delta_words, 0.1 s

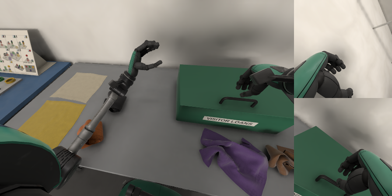R 312 278 274, 4 97 25, 18 -25 95, 14, tips 14 33 124, 22 62 126, 3 61 126, -13 60 121, -28 62 109. L 30 209 421, 98 -21 1, 16 73 -66, 52, tips 15 -13 124, 21 -80 125, 4 -80 125, -12 -80 121, -28 -83 109. Base. Head 19 40. Camera 480, -3 74 67, 100 5 0

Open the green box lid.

R down 10 near 5 tipaway 1 open 8t501495500i500504499m500504500r500505500l500505500 L tipaway 0 open 1t500499500i500500500m500500500r500500500l500501500 B500500500
